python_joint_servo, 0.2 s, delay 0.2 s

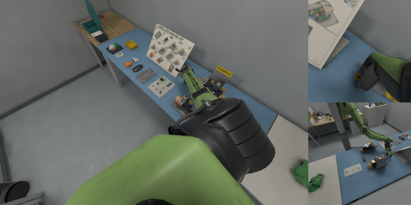R joints 21 38 47 -59 72, 456 -611 15, 0 0 -100, 12 -99 0, 10, tips 15 28 124, 15 63 125, 6 43 72, -10 40 63. Torso joints 800. Base. Camera 105 -36 737, 40 -26 -88, -54 -84 0
arm.servo_j([0.362, 0.658, 0.821, -1.037, 1.253])
arm.gripper.move(0.010)
arm.move_thumb(0.015, 0.028, 0.124)
arm.move_index(0.015, 0.063, 0.125)
arm.move_middle(0.006, 0.043, 0.072)
arm.move_ring(-0.010, 0.040, 0.063)
torso.move(0.800)
base.move(0.000, 0.000, 0.000)

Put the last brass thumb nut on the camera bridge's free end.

arm.servo_j([0.346, 0.670, 0.884, -1.099, 1.265])
arm.gripper.move(0.000)
arm.move_thumb(0.017, 0.041, 0.120)
arm.move_index(0.017, 0.051, 0.121)
arm.move_middle(0.006, 0.044, 0.067)
arm.move_ring(-0.010, 0.040, 0.060)
